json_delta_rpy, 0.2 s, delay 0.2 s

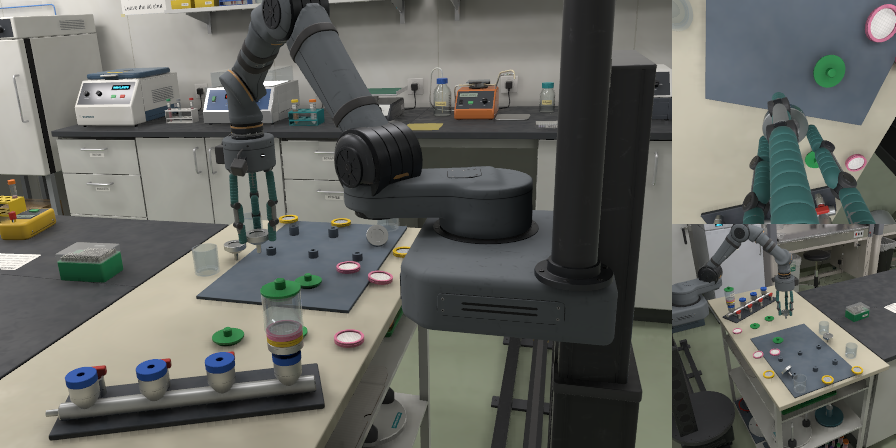R 533 -200 143, 1 -1 -100, -58 -81 0, 52. Base. Camera -25 944 564, 30 -90 -31, -95 -30 -6

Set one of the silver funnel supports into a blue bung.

{"arm": {"position": {"x": 7.8, "y": 47.3, "z": 4.6}, "grip": 0.35}}
